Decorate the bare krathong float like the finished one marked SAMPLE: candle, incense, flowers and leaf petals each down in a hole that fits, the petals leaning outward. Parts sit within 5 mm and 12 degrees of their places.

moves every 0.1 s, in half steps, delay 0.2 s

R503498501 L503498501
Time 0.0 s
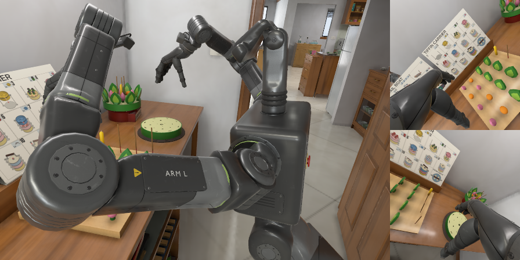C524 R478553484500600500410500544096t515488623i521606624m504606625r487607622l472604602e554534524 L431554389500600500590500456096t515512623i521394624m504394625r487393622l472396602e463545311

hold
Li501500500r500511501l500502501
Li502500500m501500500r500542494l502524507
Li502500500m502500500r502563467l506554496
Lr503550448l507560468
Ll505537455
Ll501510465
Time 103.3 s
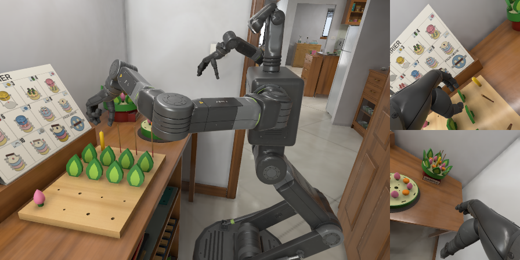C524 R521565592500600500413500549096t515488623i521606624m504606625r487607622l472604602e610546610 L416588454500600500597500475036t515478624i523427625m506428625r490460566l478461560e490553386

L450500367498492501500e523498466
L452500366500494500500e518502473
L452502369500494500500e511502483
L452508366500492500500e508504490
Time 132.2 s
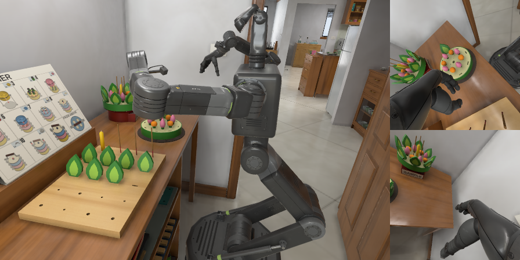C524 R525565614500600500419500559096t515488623i521606624m504606625r487607622l472604602e615546623 L450588489494597475483474405019t515470625i524435625m507436625r490460566l479461560e473549408

L472492356497500499500
L471492358
L470494361496500498500e551502442
L470510364e553508446
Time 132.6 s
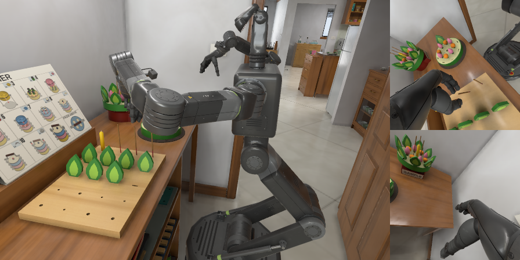C524 R525565614500600500419500559096t515488623i521606624m504606625r487607622l472604602e615546623 L444586457494596474483474405019t515470625i524435625m507436625r490460566l479461560e484552391

L473530372497502499500e547514455
L477562393e541520463
L481582421
L489576454
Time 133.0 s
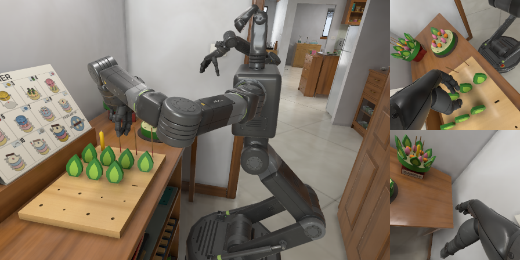C524 R525565614499600500419499558096t515488623i521606624m504606625r487607622l472604602e614547623 L439594433495596473482473405019t515470625i524435625m507436625r490460566l479461560e494554382

L496558479
L498528494
L499510498
hold
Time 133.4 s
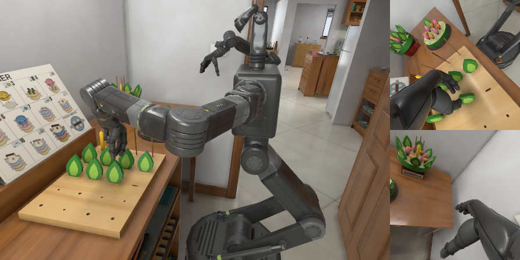C524 R525565614500600500419499559096t515488623i521606624m504606625r487607622l472604602e615547623 L438604429495596473482473406019t515470625i524435625m507436625r490460566l479461560e497557379

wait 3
L499500503
L499500506
hold
hold
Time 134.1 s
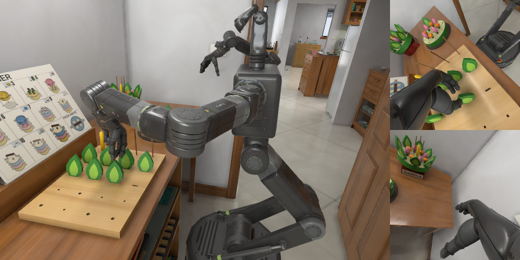C524 R525565614500600500419499559096t515488623i521606624m504606625r487607622l472604602e614547623 L438604429495596473482472406019t515470625i524435625m507436625r490460566l479461560e496557379

L500498500
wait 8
L498520494
L495540489
L494552484
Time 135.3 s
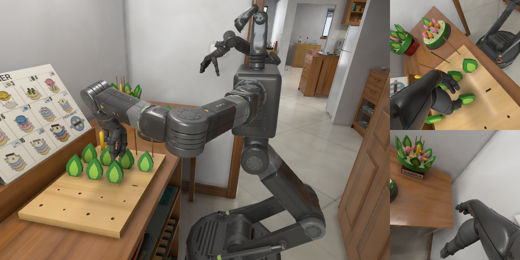C524 R525565614499600500419499559096t515488623i521606624m504606625r487607622l472604602e615547623 L438605429495596473482472406019t515470625i524435625m507436625r490460566l479461560e497558379

L496546486t500496500i500503500m500503500
L499530491t500494500i500505500m500505500
Lt500494500i500505500m500505500
Lt500494500i499505500m500505500
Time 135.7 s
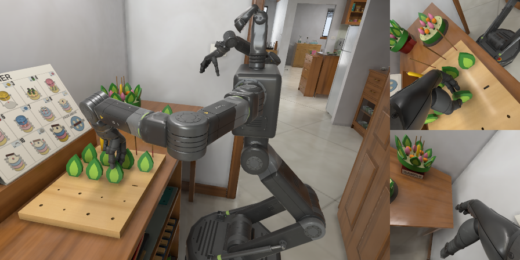C524 R525565614500600500419500559096t515488623i521606624m504606625r487607622l472604602e614547623 L437614427495596473482473406014t515467625i524438625m507439625r490460566l479461560e497560379

Lt500495500i499505500m500505500
Li500505500m500505500
Lt500496498i500502499m500501499
Lt501489496i499503498m499503498r500500499l500500499
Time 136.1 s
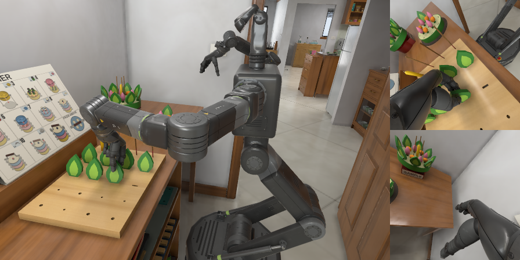C524 R525565614499600500419499559096t515488623i521606624m504606625r487607622l472604602e615547623 L437614427495596473482472406006t515464625i524442626m507443626r490460566l479461560e497560379

Lt501484494i499505498m499505497r500500497l501500497
Lt501484495i499507498m499507497
L500494500r500500497l501500497
L500470500t502486495i498507497r500500497l500500497
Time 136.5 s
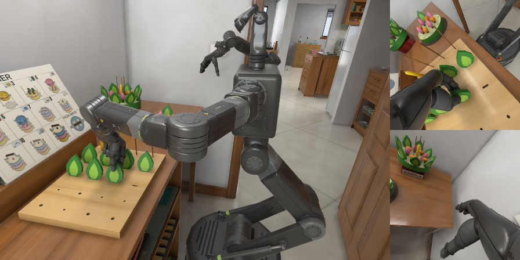C524 R525565614500600500419499559096t515488623i521606624m504606625r487607622l472604602e615547623 L437614427495596473482472406004t515462624i524442626m506443626r490460564l479461558e497560379

L498438501
L499400506500502500500m500507496r500500497l500500498e492472506
L503372512500506500500l500499498e486466512
Re500498500 L509360525499512498500r499499497e474460519
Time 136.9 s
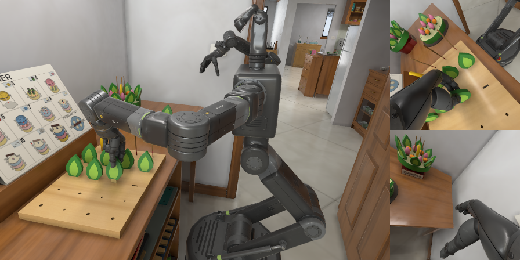C524 R525565614500600500419499559096t515488623i521606624m504606625r487607622l472604602e614547623 L437603427494596473482473406004t515462624i523442625m506443625r491460560l479461554e497557379

L516364542501516497500e467462529
L526390572501520497500t501486495m499507497l500499499e459464537
L532416599502522499500r500499499l500499499e457466543
L542458621499522498500e456478546
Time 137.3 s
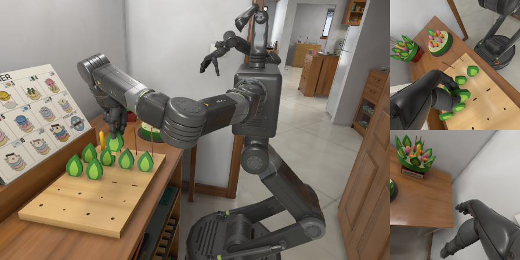C524 R525565614500600500419500559096t515488623i521606624m504606625r487607622l472604602e615546623 L440580433493596474474473407004t515462624i523443625m507443625r490459558l479460553e491550384

L547492632499522498500e456488549
L549514635499522498500r500499499l500499499e450494559
L547516637502522499500e449494568
L546516635503520498500e449496575
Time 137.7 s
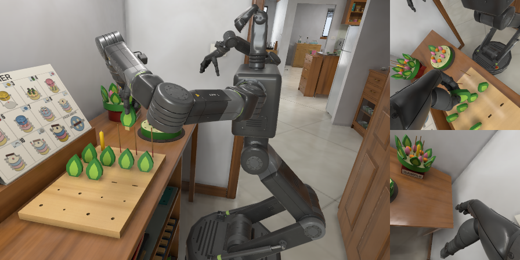C524 R525565614500600500419500559096t515488623i521606624m504606625r487607622l472604602e614547623 L448573457489596475460473413004t515462624i523443625m506443625r490458557l478459552e482546395

L549520635503520498500e450496584
L548518634502522499500e452494594
L549518635502522499500e455490606
L548518634502522499500
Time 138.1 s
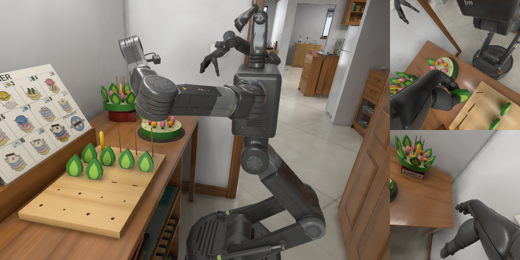C524 R525565614500600500419500559096t515488623i521606624m504606625r487607622l472604602e615546623 L459577488486596477445473420004t515462624i523443625m506443625r490458556l478458551e472545411

L548516634502522499500
L547516632503522501500
L548516634503522501500e487500629
L547518632502520499500e499496635
